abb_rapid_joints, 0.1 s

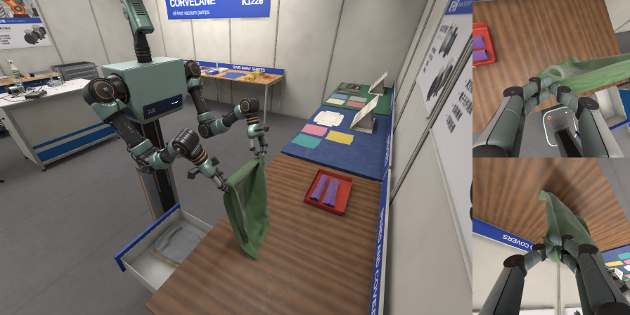R joints 22 -8 107 10 -104 -130, 578 -126 1177, 40 32 -86, -71 70 -8, 0, tips 0 -6 146, 12 6 147, -12 5 147. L joints 23 -8 108 7 -105 81, 579 147 1177, 41 -25 -88, -27 -95 14, 0, tips 0 7 147, 12 -6 146, -12 -8 148. Torso joints 935. Base. Camera 978 -605 1716, -49 68 -55, 82 57 -2
T_ROB_R: MoveAbsJ [22.4,-8.4,107.2,10.3,-104.3,-130.4], vmax, fine, tool0;
T_ROB_R: g_MoveTo 0.0;
T_ROB_R: Set_thumb [0.0,-5.6,145.8];
T_ROB_R: Set_index [11.5,5.6,146.8];
T_ROB_R: Set_middle [-11.5,4.8,146.8];
T_ROB_L: MoveAbsJ [22.6,-7.6,107.9,6.9,-105.2,80.7], vmax, fine, tool0;
T_ROB_L: g_MoveTo 0.0;
T_ROB_L: Set_thumb [0.0,6.6,146.6];
T_ROB_L: Set_index [11.5,-5.8,146.3];
T_ROB_L: Set_middle [-11.5,-8.2,147.5];
Set_torso [935.0];
Set_base [0.0,0.0,0.0];

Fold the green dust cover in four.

T_ROB_R: MoveAbsJ [24.6,-9.2,105.4,8.1,-104.9,-130.1], vmax, fine, tool0;
T_ROB_R: Set_thumb [0.0,21.6,128.6];
T_ROB_R: Set_index [11.5,-14.7,135.9];
T_ROB_R: Set_middle [-11.5,-15.6,135.8];
T_ROB_L: MoveAbsJ [24.7,-8.4,106.2,5.0,-105.5,80.0], vmax, fine, tool0;
T_ROB_L: Set_thumb [0.0,-22.7,128.8];
T_ROB_L: Set_index [11.5,13.2,136.3];
T_ROB_L: Set_middle [-11.5,14.9,135.6];
Set_base [-0.1,0.0,0.0];
